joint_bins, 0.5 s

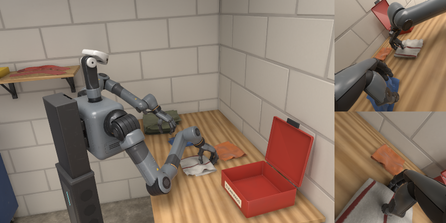R joints 6 27 -20 112 3 -86 53, 538 -257 18, -6 5 -100, 91 -41 -7, 43, tips 17 17 124, 26 75 125, 6 79 124, -15 74 121. L joints 81 69 -94 129 62 -35 34, 487 32 125, -1 -1 -100, -54 84 0, 44, tips 17 -17 124, 26 -77 124, 6 -77 125, -15 -77 121. Torso joints 638. Base. Camera -415 -1124 844, 58 73 -37, 77 -64 -6

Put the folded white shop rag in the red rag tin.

126 130 126 133 130 125 131 76 128 133 128 128 123 128 128 123 128 129 121 128 128 128 128 128 128 128 128 117 128 128 128 128 128 128 128 128 128 128 128 128 128 128 128 128
